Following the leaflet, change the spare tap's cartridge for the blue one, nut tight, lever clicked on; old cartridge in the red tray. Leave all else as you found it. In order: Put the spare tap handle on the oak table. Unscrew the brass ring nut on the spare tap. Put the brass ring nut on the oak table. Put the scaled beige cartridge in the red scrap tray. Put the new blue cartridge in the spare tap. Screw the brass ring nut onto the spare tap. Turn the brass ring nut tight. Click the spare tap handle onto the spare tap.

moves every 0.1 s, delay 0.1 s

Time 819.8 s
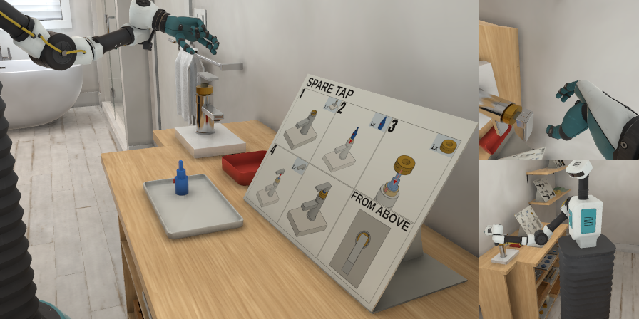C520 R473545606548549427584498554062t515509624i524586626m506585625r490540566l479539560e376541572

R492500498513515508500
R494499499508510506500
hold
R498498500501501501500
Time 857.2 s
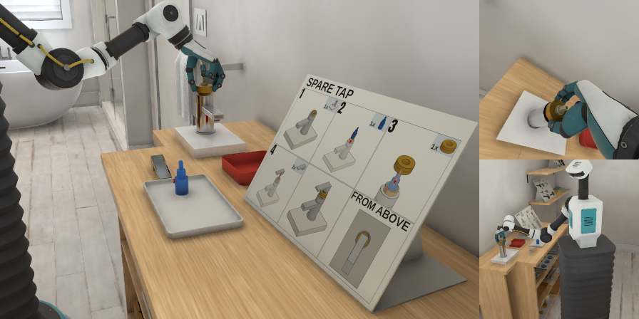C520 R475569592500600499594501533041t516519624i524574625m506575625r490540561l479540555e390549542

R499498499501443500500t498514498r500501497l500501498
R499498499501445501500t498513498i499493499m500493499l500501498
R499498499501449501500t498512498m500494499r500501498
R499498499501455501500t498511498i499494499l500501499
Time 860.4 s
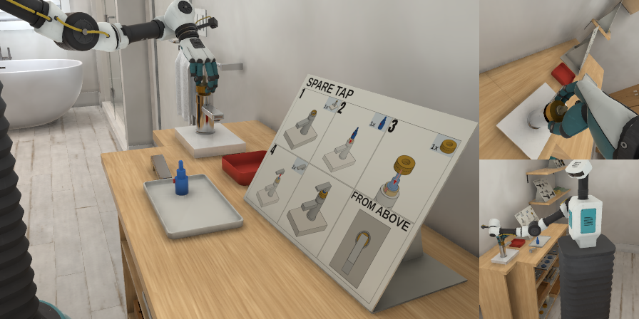C520 R475569592500600500561500421043t516517625i524575625m506576625r490540565l479540559e393530567

R499498499500451500500t500524494i499489498m500489497r500500497l500500497
R499498499500444500500i499487498m500488497r500500497l500500498
R499497499500439500500t499522495i499489498m500489497r500500497l500500498
R499498499500437499500t499520496i499490499m500491498r500500497l501501498
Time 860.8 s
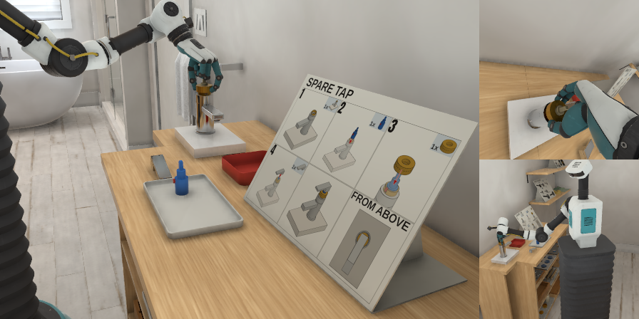C520 R475569592499600500597501475040t517519624i524574625m506574625r490540561l479540555e388545555

R499498499501437499500t498517496i499491498m500492498r500501497l501501498
R499498499501438500500t498516497i499492499m500493499l500501498
R499498499500440500500t497513498i499493499m500494499l500500498
R499497499500443500500r499501499l500501498
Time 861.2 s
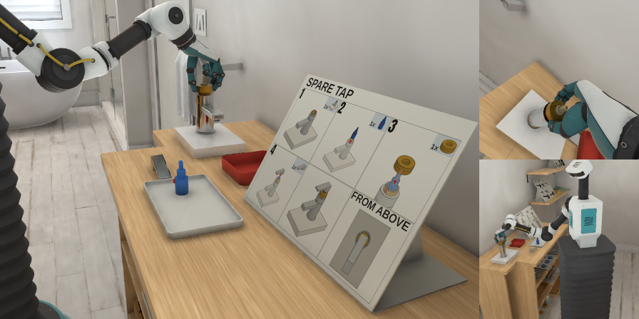C520 R475569592500600499582500557041t516519624i524574625m506575625r491540558l479541553e393548536

R499498499501446501500t497512498i499493499l500501499
R500498499501451501500t498512498i499494499r500501499
R500497499501456500500r500501499
R500498499501458500500t498510498m500494499
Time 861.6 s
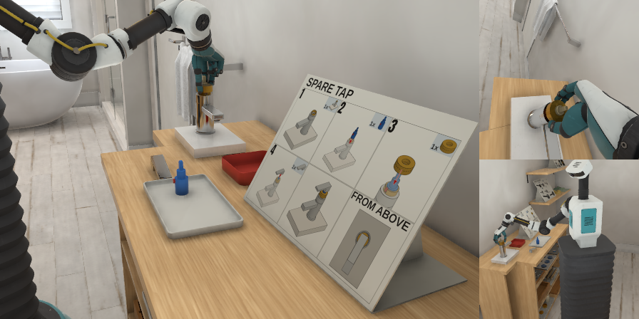C520 R475569592500600499529501596041t515518624i524574625m507575625r490541557l478542551e404538532

R500498499501465500500t499505500i500498500m500498500
R499498500500473500500t500499500i500501500m500501500r500499501
R499498500500478500500t500497500i500502500m500502500
Rt500496500i500504500m500504500
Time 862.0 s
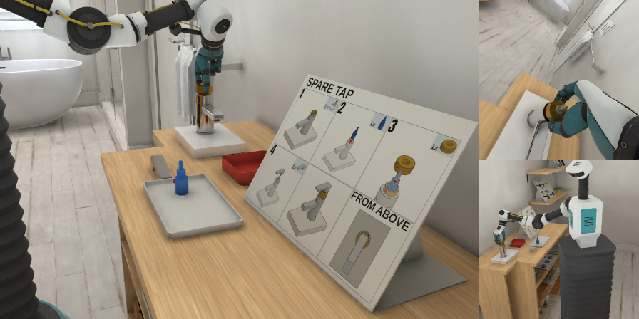C520 R475569592500600500473500596043t516518625i524576626m507576626r490542556l478542551e411524542

R498497499500503500500t499495500i500505500m500505500r500500502l500499501
R497497499500515500500t499497500m500503500r500499504l500499503
R496497498500522500500i499502500l500499503
R497497500500530500500i499500500r500500506l501498506
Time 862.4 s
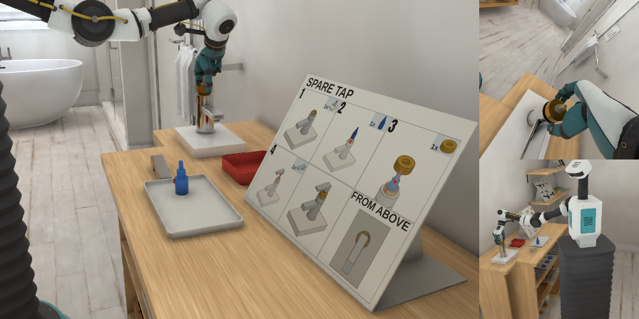C520 R476569592500600500472500596053t515513625i524581626m507581626r490541559l478541553e411523542

R497498501500537500500
R498499501500542500500l500499504
R498499500500545500500r500500502l500500502
R498499500500549500500
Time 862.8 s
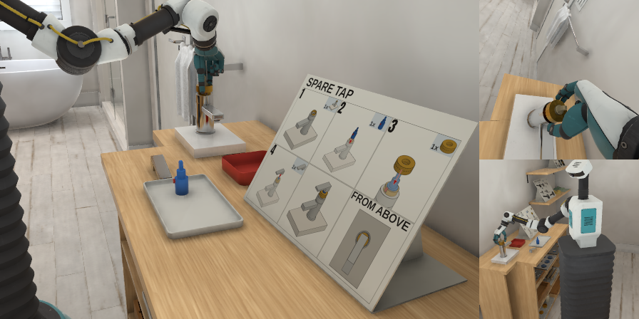C520 R475569592500600500512500599054t515512625i523581626m507581626r490540565l479539558e404537532

R498498501500554500500
R498498501500557500500
R498499501500561500500
R499499501499561499500
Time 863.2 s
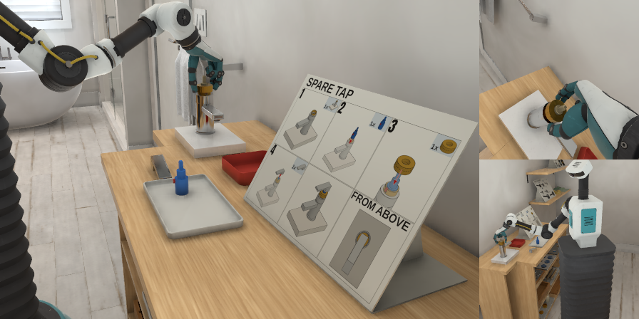C520 R475569592499600500574501568054t515512625i523581626m507581626r490540566l479539560e394547535

R499498501499563500500
R498498500499562500500
R498498500499560500500
R498498500498554500500
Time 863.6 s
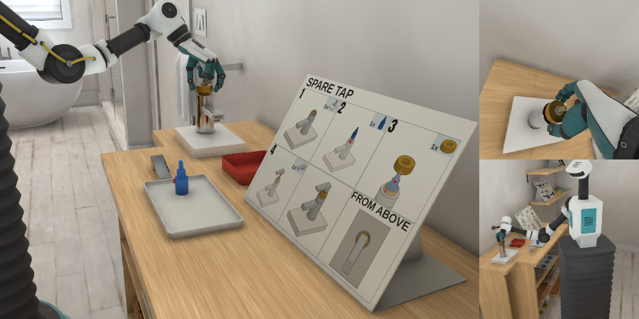C520 R475569592500600502597501478054t515512625i523581626m507581626r490540566l479539560e388546553

R498498500498549500500t500505500i500495500m499494500
R498498500499542500500
R497497500499532500500t500505500i500495500m500494500
R498496499500518500500t500504500i500495500
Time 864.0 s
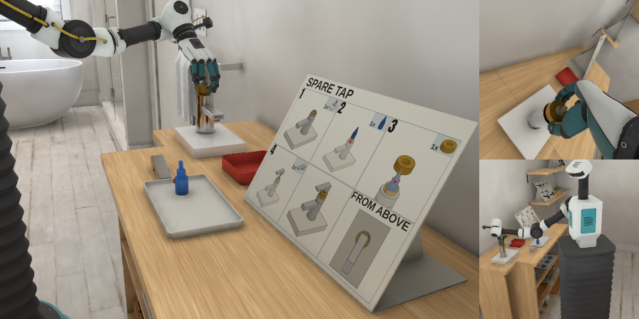C520 R475569592500600500562500421046t515516625i523577626m506576626r490540566l479539560e393531567

R498497499t500508499m500495499
Rt501520496i499491498m499490497r500500497l500500498
Rt502528493i499488497m499486495l501500497
Rt502522495i499490498m500489496r500500497
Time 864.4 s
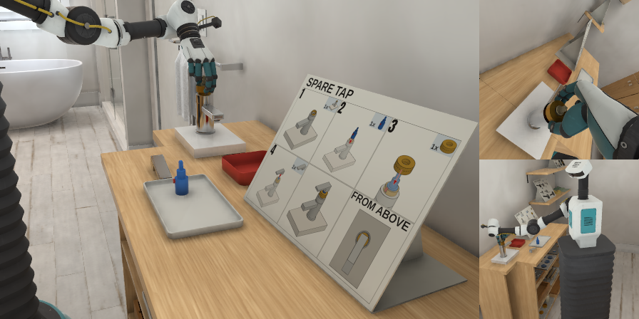C520 R475569592500600500548500412043t515517625i524574626m506575626r490540566l479539559e395525570

R498497500500491500500t501518496i499493498m500491497r500500497l501501497
R498497500500479500500t501515497i499494499m500492498r500500497
R498498499500467500500t500512498i500495499m500494498r500500497l500500498
R498498499500458500500m500493498r500500497l500500498
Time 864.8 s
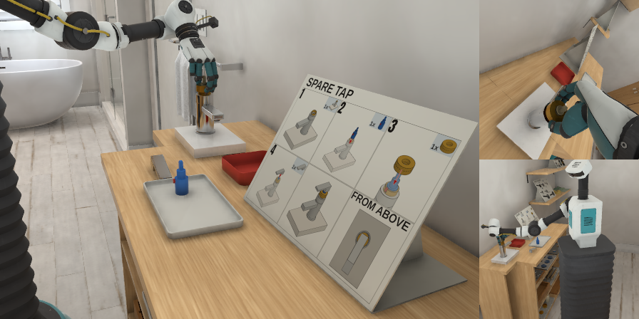C520 R475569592500600500555500417041t515518624i523574625m506574625r490540562l479540556e393530568

R498498499500452500500l500500498
R499498500500446500500r500501497l500501498
R499498499500440500500
R499498499500438499500
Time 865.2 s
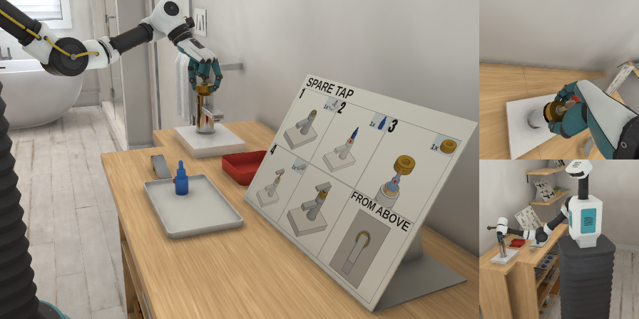C520 R475569592499600500592501462041t515518624i524574625m506575625r491540558l479540553e388544555

R498497499501437499500r499501499l500501499
R499497500501439500500
R499497500501440501500
R499497500501443501500r500502499
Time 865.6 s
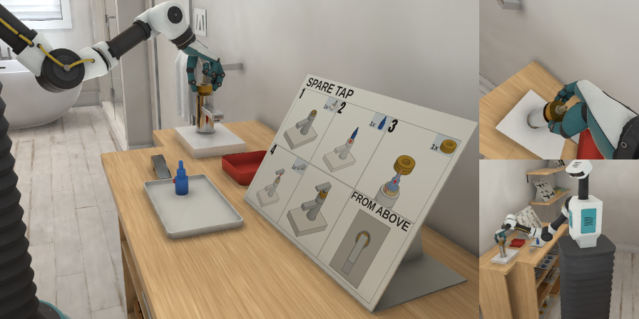C520 R475569592500600499584500554042t516518624i524574625m506575625r490542556l478541551e393548537

R499497499501445500500
R499497499501450500500
R499497499501456501500
R499497499501459501500
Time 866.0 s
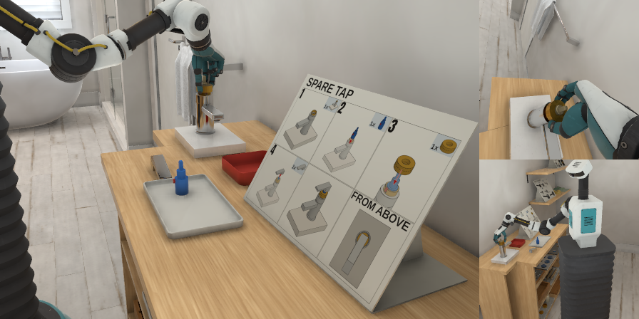C520 R475569592501600499524501597042t516518624i524574625m506575625r490543556l478542551e403539532

R499497499501463501500
R499497500500471500500
R499497500500477500500
R498496499500484500500t500520496i498491499m500490497
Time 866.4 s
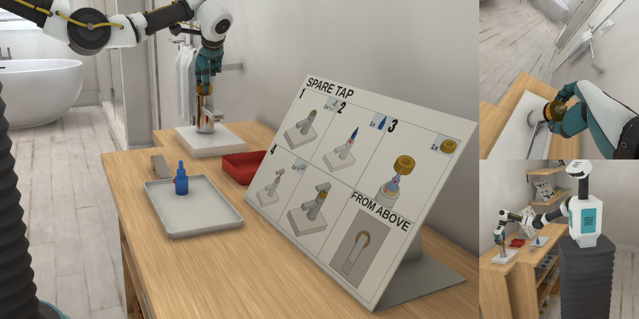C520 R475569592500600500474500596042t516518624i524575625m506575625r490543556l478542551e411525542

R498494499500491501500t499524494i498488498m500487496
R498493499t500526493i498486497m499485495
R498491500t499525494m499485496
R497486500t499524494
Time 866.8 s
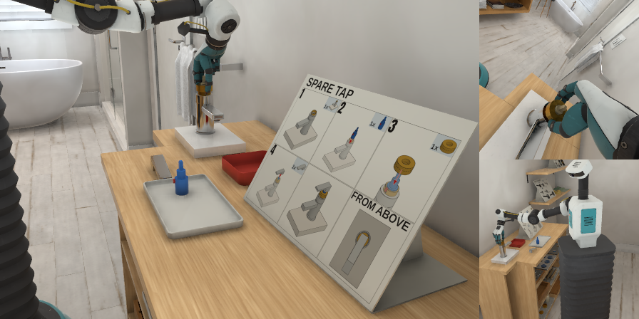C520 R476568592500600500459500591040t517519624i524575625m507575625r490543556l478542551e413515547

R497476500m500486496
R496471499t500523495i499488498m500487496
R497468499t500521495i499489498
R497473499t501520496i499490499m500488497
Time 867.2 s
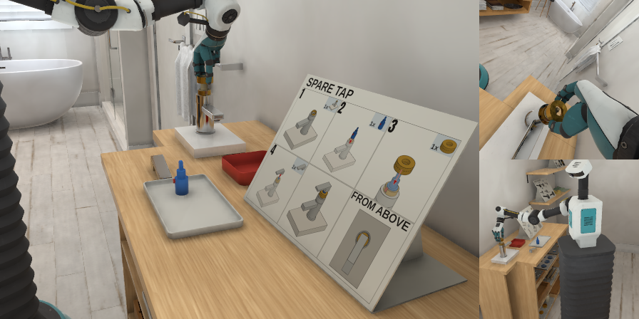C520 R476563592500600500459500591040t515519624i523574625m506574625r490543556l478542551e413516546

R497483500t501519496
Ri499491498m500489497
Rt501518496i499492498
Rt501517497m499490497
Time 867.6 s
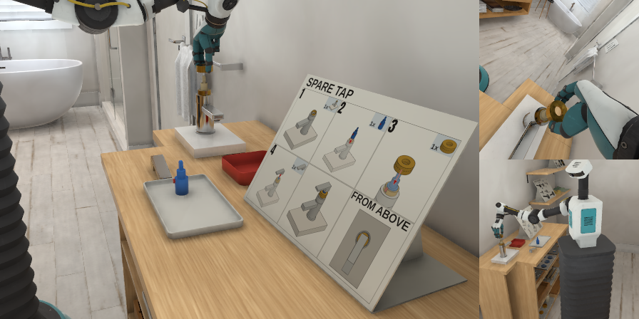C520 R475554592500600500459500591041t514518624i524573626m507574626r490543556l478542551e414515546

Ri499493499
Rt502518496i499492498
hold
Rt502520496i499491498m500489497
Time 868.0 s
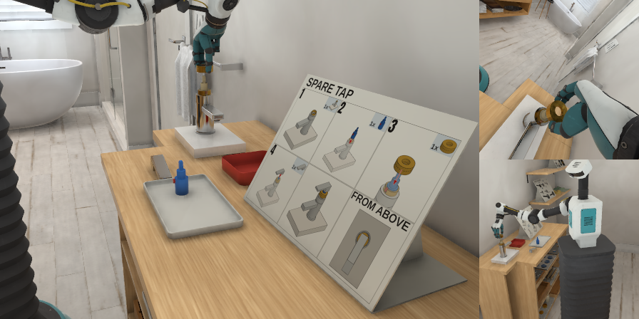C520 R475555592500600500459500591041t514518624i524573625m506574626r490543556l478542551e414514546

R497498500t502522495i499490498m500488496
Rt502523495
hold
hold
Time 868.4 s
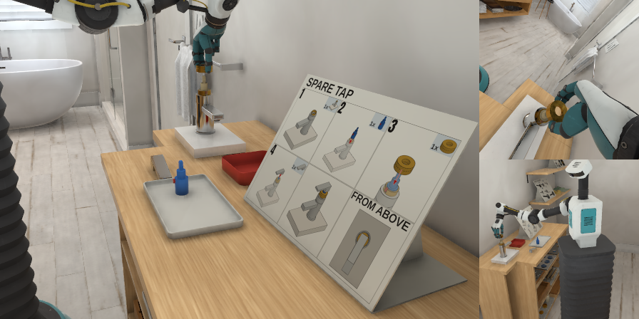C520 R475555592500600500459500591041t515518624i524573625m506574625r490543556l478542551e414515546

R490497490
R482496479500499500500
R474499465500497500500
R470502460500496500500
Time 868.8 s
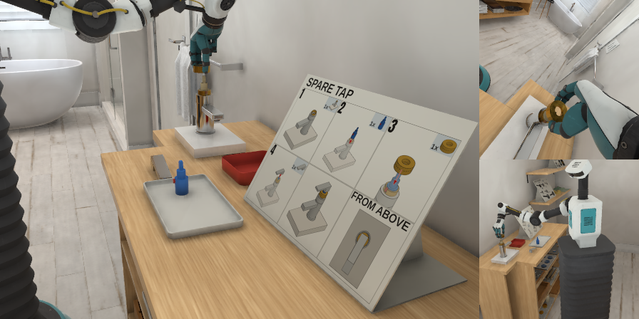C520 R474555590500600500459500591041t515518624i524573625m506574625r490543556l478542551e413521540

R469514460500495500500
R470526464500494501500
R474537468500493501500
R477541472500493501500
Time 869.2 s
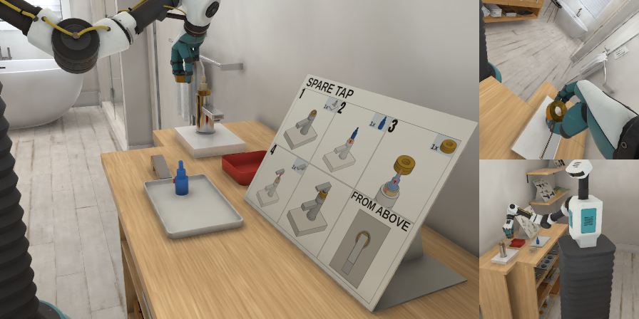C520 R461560573500600500453500588041t515518624i524573625m506574625r490543556l478542551e409533516

R480545475500494500500
R483547479500495500500
R488550485
R492552491500498500500
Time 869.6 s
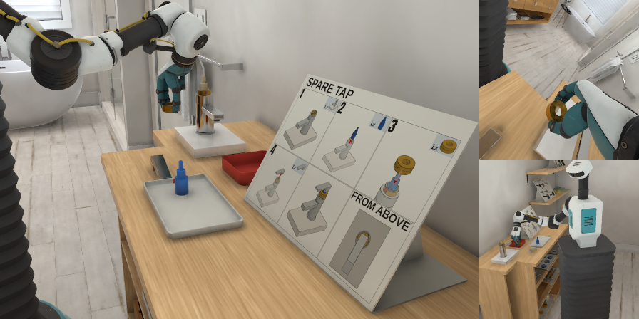C520 R453579563500600500445500584041t515518624i524573625m506574625r490543556l478542551e403538503

R496552497
R498550500
R499534501
R498518500
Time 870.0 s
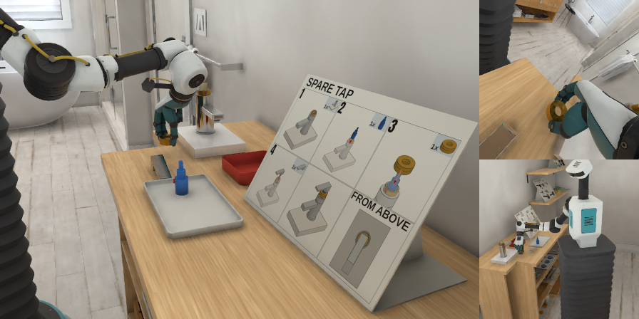C520 R452598561500600500444500583041t515518624i524573625m506574625r490543556l478542551e398544507

R499506499
R498504500t501519497i499492499m500490498
R499501500t500507499i500497500m500496499
Rt500499500i500501500m500501500
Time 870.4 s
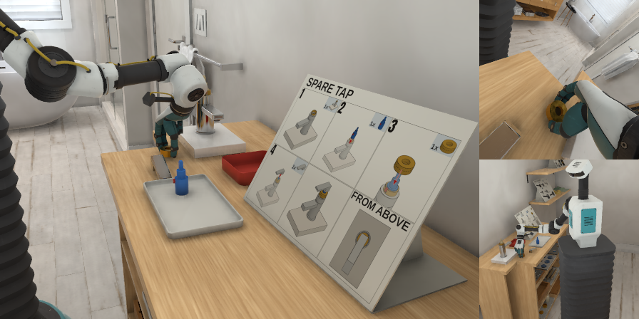C520 R452607561500600500444500583041t515518624i524574625m506574625r490543556l478542551e397546510

Rt500497500i500503500m500503500
Rt500496500i500505500m500505500
Rt500496500i500506500m500507500r500499502l501498502
Ri500504500m500505500r500498506l501498506
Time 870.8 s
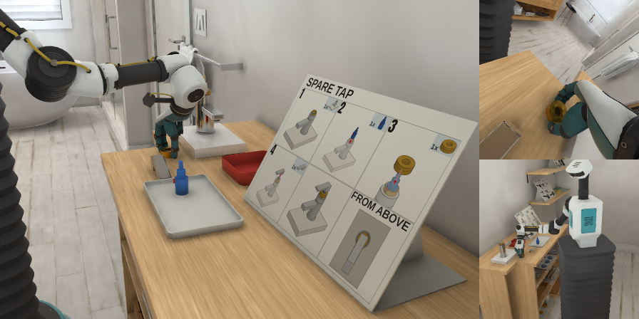C520 R452607561500600500444500583046t515515624i524576625m506576625r490543556l478542551e397546510

Rt500499500m500502500r500498504
Rr500497504l500499503
Rt500501500m500499500r500498504l500500502
Rl500500502
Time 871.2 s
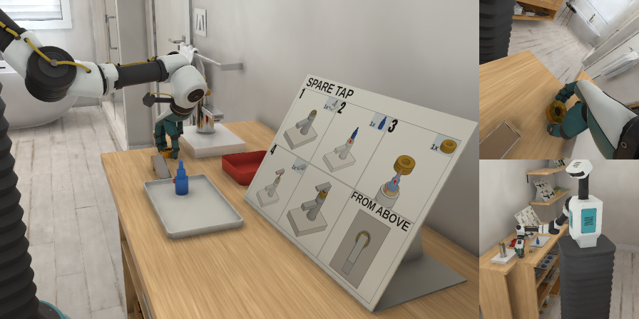C520 R452607561500600500444500583054t515512624i524581625m506582626r490541561l479539556e397546510

hold
Rr500501501l500500502
Rr500501501
Rr500501501
Rr500500501
hold
R500499500
hold
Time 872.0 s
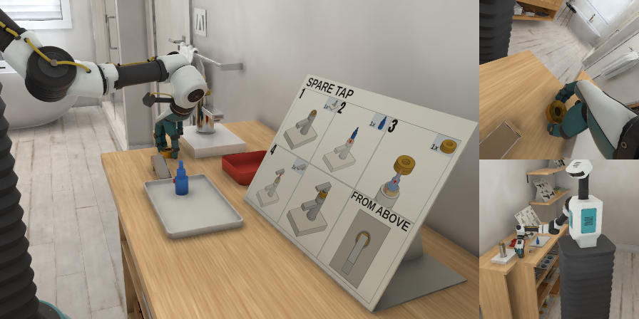C520 R452607561500600500444500583053t515513624i524581625m506581626r490540566l478539560e397546510

hold
hold
R499486500t500503500i500499500m500498500
R499473501500501500500t501511499i499495500m500495499r500501498l500500498
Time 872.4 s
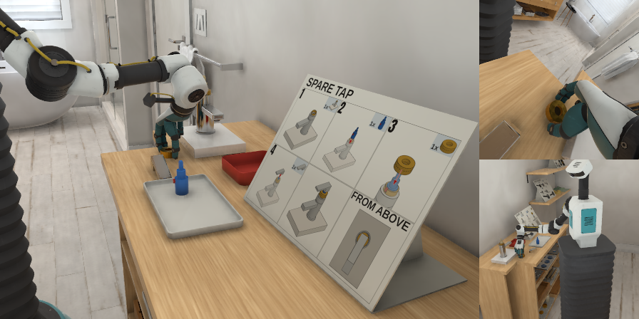C520 R452607561500600500444500583053t515513624i524580625m506581625r490540566l478539560e397545511

R501458502501506501500t501520497i499490499m500490498r500500497l501500497
R502454504503513504500t501522495i499488498m500488497r500500497
R505457506505521506500t499493501i501502500m500502501r500500502l500500502
R507467507506525507500r500500502l500500502
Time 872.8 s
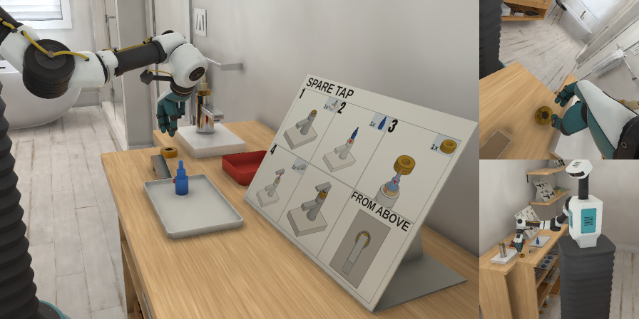C520 R453591562497600503454496589021t516533621i523570624m506569623r490540563l479539557e399542503

R508473508506528507500r500500502
R508476509506529507500r500500501
R507478509506530507500
R507478509507529507500
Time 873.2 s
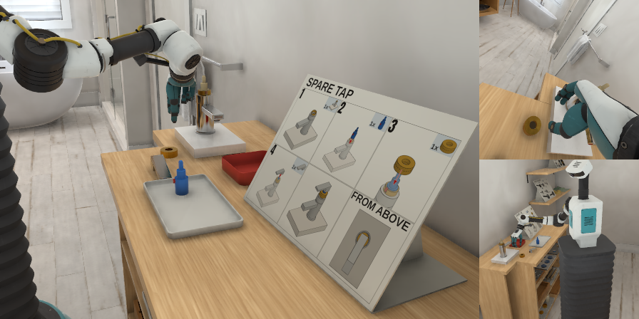C520 R456581566490599513493486599045t515517625i524577625m506577625r490540566l479539559e400535492

R507478509507528507500
R507478509506529508500
R507479509506529508500
R507480509506529507500
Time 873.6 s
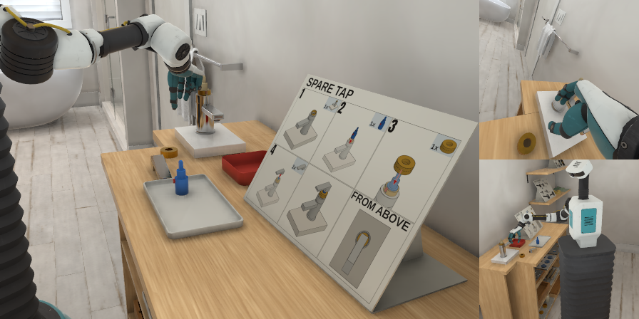C520 R460572569488596526534480592045t515517625i524577625m506577625r490540566l479539559e399529482

R507481509506529507500
R506482510507530507500
R506483510507529507500
R506484510506529507500
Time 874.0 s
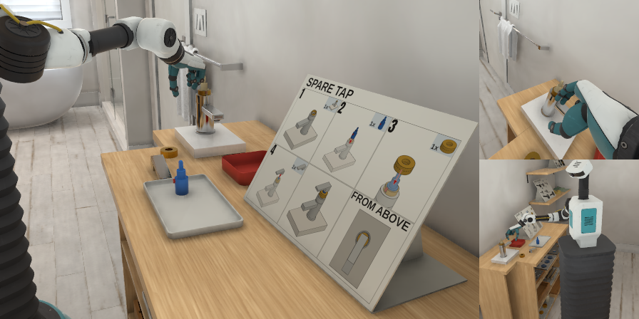C520 R463565573492592538569477569045t515517625i524577625m506577625r490540566l479539559e397528478

R506485510506529508500
R506486510506530508500
R506487510506530507500
R506487510506530507500
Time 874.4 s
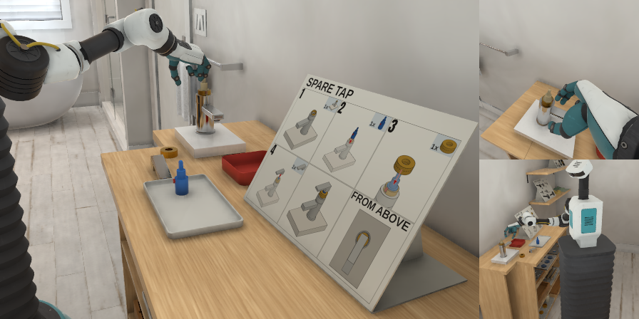C520 R466559577500588548592482534045t515517625i524577625m506577625r490540566l479539559e393538483

R506488510506529507500
R506488511506529508500
R506488511505529508500
R506488511505528507500
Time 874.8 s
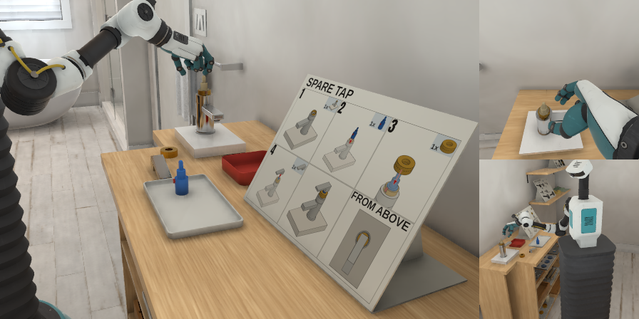C520 R469555581510584553599489498045t515517625i524577625m506577625r490540566l479539559e389550501

R504489509504524506500
R503492507503518505500
R501495504502511503500
hold
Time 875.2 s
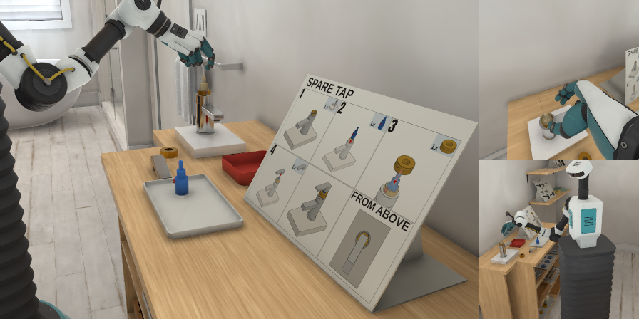C520 R472551584521582553593499463045t515517625i524577625m506577625r490540566l479539559e387555521

hold
hold
hold
R501513506t500506500i500495500m500495500
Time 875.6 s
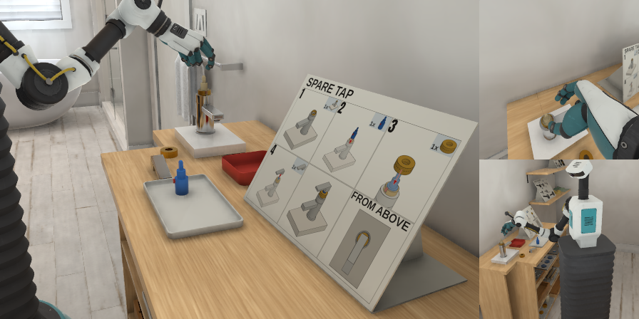C520 R472551584522582553592500461045t515517625i524577625m506577625r490540566l479539559e386555524

R503527511
R503532513t500506500i500495500m500495500
R503525512t500501500i499500500m500499500
R503518510t501505499i499498500m500497499r500500499
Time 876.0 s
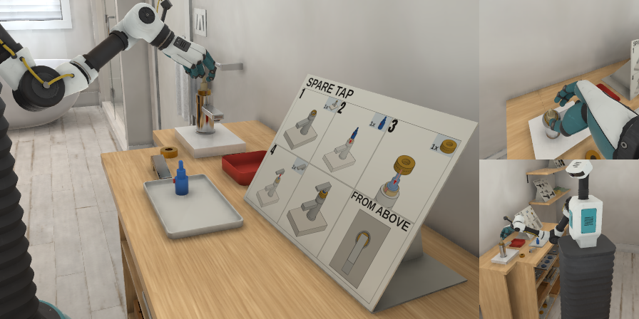C520 R474561588522582553592500462034t515523625i524572625m506572625r490540566l479539559e383557527

R503514509500500500500t500502500i500497500m500498500r499500500
R501507505t500505499i500497500m500497499
Rt500499500m500499500r500500501
hold
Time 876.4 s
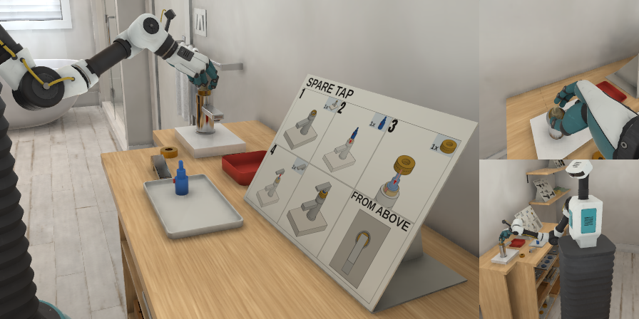C520 R475566591522582553592500462028t515526624i523569625m506569625r490540566l479539559e381558530

Rt500503501i500496501m500496501
Rt500503500i500496500
Rt500504500i500495500m500495500
Rt500505500i500494500m500495500
Rt500504500m500495500
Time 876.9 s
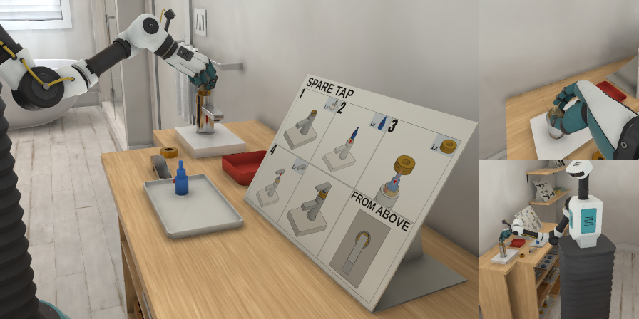C520 R475566591522582553592500462022t515528624i523565625m506565625r490540566l479539559e381558530

Rt500504500i500494500m500495500
Rt500503499i500498499m500498499
Rt501510497i499496498m500496498r500500498l500500499
Rt501517494i499494497m500493496r500500497l500500497
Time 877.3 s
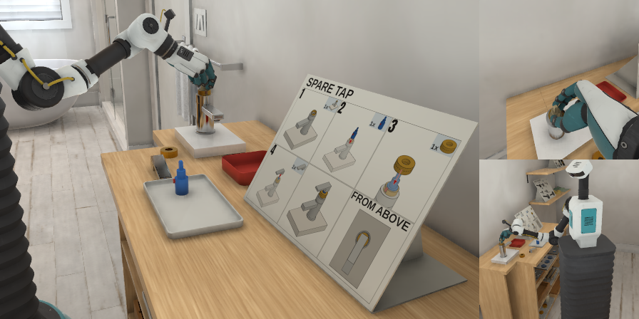C520 R475566591522582553592500462016t515530625i524560626m506562626r490540566l479539559e381558530

Rt501518494i499492497m499491496r500500497l501500497
Rr500500497
Ri498491497r500500497l501501498
Rm500493497r500500497l500500498
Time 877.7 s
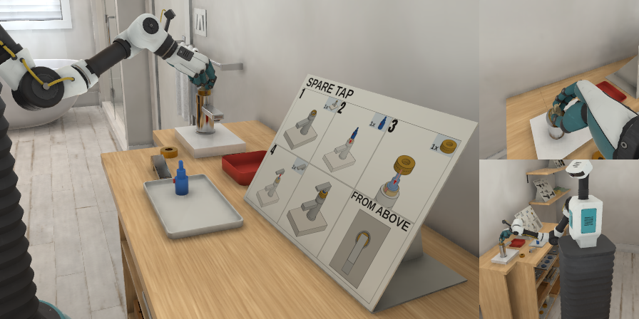C520 R475566591522582553592500462013t515533624i524561625m506560625r490540563l479539556e381558530

Rr500500497l500500498
Rr500500497l500500498
hold
R499497500r500501498l500501498
R499495500
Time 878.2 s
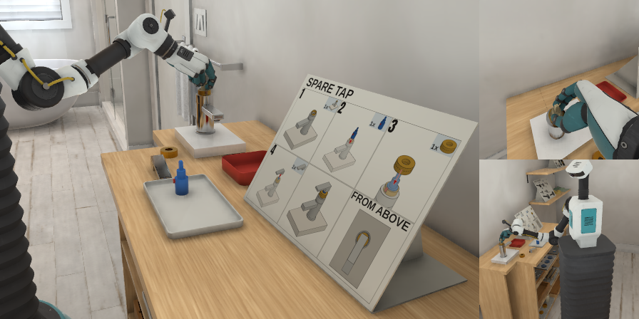C520 R475566591522582553592500462013t515533624i523561625m506560625r490540558l479540553e381558530

R499491500
R499487500t502515495r499501499l500501499
R499483500
R498479501
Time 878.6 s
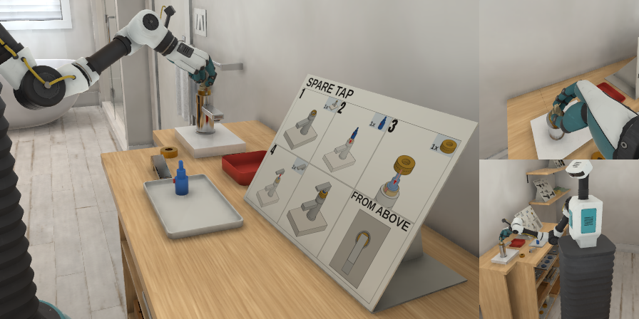C520 R475564591522582553592500462013t515533624i523561625m506560625r490541557l478541551e382557530

R498475501r500502499
R498472500
R499473500
R499475500
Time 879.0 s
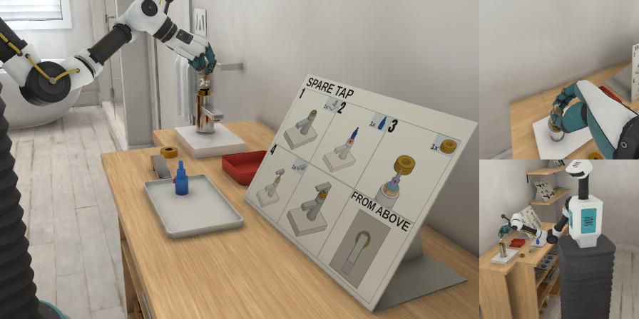C520 R475554591522582553592500462013t515533624i523561625m506560625r490543556l478541551e385555532

R499482500
hold
R498496500
hold
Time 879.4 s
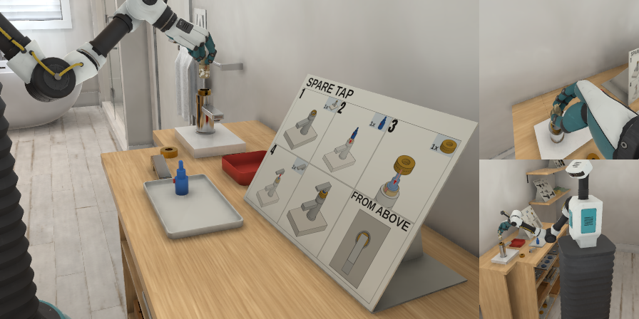C520 R475548591522582553592500462013t515533624i523561625m506560625r490543556l478541551e387553534

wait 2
R503502490500502500500
R509507479500504500500
R515514467500506500500
R519517460500508500500
